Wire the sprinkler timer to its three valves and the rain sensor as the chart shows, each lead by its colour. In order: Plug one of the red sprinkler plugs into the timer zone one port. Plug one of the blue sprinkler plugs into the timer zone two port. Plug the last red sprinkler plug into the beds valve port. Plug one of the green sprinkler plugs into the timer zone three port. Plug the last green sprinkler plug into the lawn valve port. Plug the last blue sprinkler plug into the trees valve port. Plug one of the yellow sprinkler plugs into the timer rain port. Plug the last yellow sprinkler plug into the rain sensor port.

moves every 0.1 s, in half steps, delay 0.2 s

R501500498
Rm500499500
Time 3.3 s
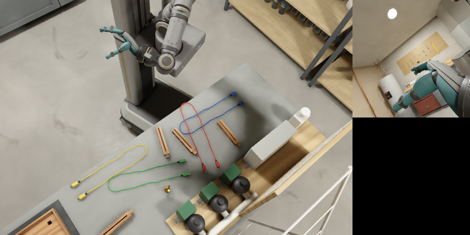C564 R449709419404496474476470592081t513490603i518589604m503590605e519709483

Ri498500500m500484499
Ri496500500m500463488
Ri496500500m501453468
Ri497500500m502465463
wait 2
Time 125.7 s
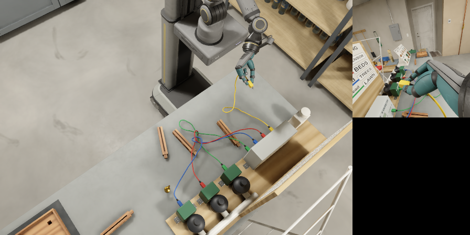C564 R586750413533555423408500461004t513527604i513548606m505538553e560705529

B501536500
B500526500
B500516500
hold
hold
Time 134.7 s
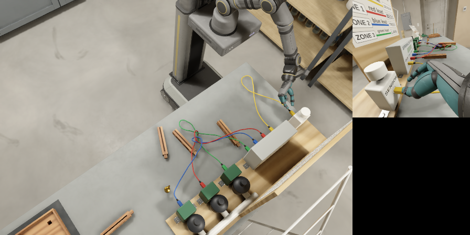C564 R645811422542557429414500450014t512520605i513556606m505537555e608726500

R438412572t500486500i500514499
R440414570t500490500m500500502
R443420567m500500502
R449428560
R459440549
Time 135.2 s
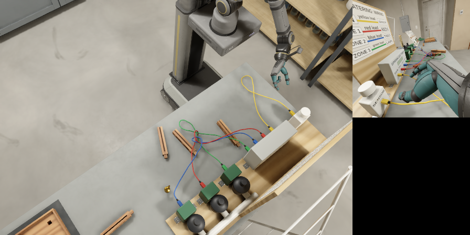C564 R632792438542556429414500449032t512509605i512570605m505536561e593710517

R469454537
R481472522
hold
hold
hold
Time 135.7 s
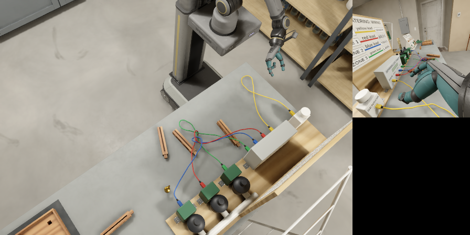C564 R626783446542557429414500450033t512508605i512570605m505536562e583706529

hold
hold
hold
hold
hold
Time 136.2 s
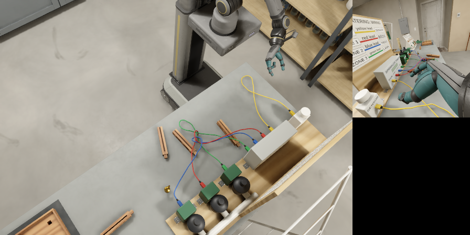C564 R626783446541557429414500450033t512508605i512570605m505536562e584706529

hold
hold
hold
hold
hold
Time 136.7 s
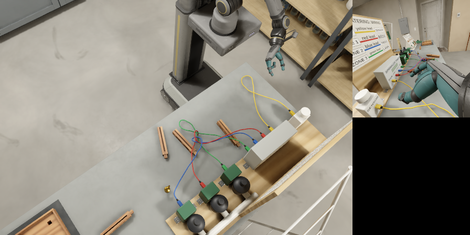C564 R626783446541557429413500450033t512508605i512570605m505536562e584706529

done
